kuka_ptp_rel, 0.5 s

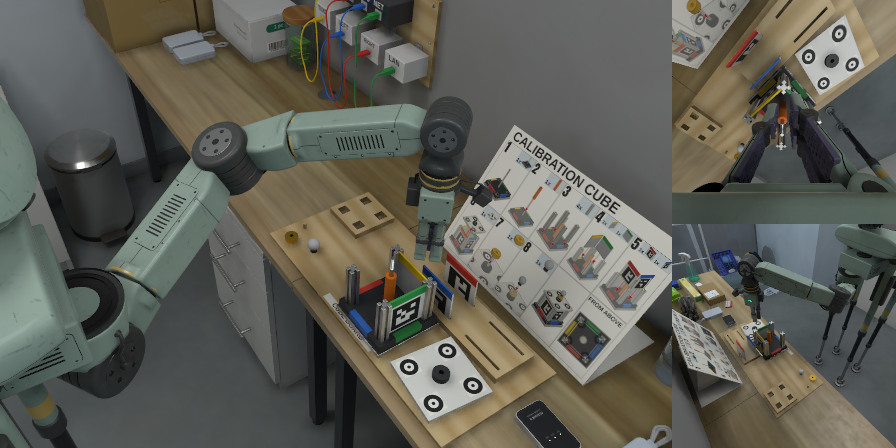R joints -34 110 77 77 72 106 -7, 779 -69 218, 0 0 -100, -65 -76 0, 14. Torso joints 551. Base. Camera 250 -649 985, 37 63 -68, 86 -50 1

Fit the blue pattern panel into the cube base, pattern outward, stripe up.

PTP_REL {A1 2.15, A2 -5.71, A3 2.00, A4 -3.50, A5 6.32, A6 -2.11, A7 37.03}
